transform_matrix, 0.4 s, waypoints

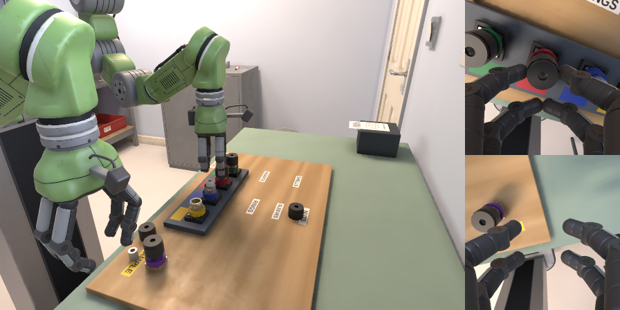R 443 -273 108, 0 0 -100, -24 -97 0, 40, tips 18 -28 147, 18 28 147, -18 28 147, -18 -28 146. L 468 51 76, 0 0 -100, 32 -95 0, 28, tips 18 22 147, 18 -22 147, -18 -7 142, -18 8 142. Base. Camera 729 -501 374, -33 85 -40, 94 35 -2
right matrix: 0.972 -0.237 0.001 0.443 -0.237 -0.972 0.001 -0.273 0.001 -0.001 -1.000 0.108; gripper: 0.040; thumb: 0.018 -0.028 0.147; index: 0.018 0.028 0.147; middle: -0.018 0.028 0.147; ring: -0.018 -0.028 0.146
left matrix: 0.947 0.322 0.003 0.468 0.322 -0.947 -0.001 0.051 0.002 0.002 -1.000 0.076; gripper: 0.028; thumb: 0.018 0.022 0.147; index: 0.018 -0.022 0.147; middle: -0.018 -0.007 0.142; ring: -0.018 0.008 0.142
base: 0.000 0.000 0.000

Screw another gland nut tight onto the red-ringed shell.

right matrix: 0.972 -0.237 0.001 0.444 -0.237 -0.972 0.001 -0.273 0.001 -0.001 -1.000 0.108; ring: -0.018 -0.028 0.147
left matrix: 0.608 0.794 0.000 0.474 0.794 -0.608 0.001 0.043 0.001 -0.001 -1.000 0.076; gripper: 0.039; thumb: 0.018 0.029 0.146; index: 0.018 -0.029 0.146; middle: -0.018 -0.018 0.144; ring: -0.018 0.019 0.144
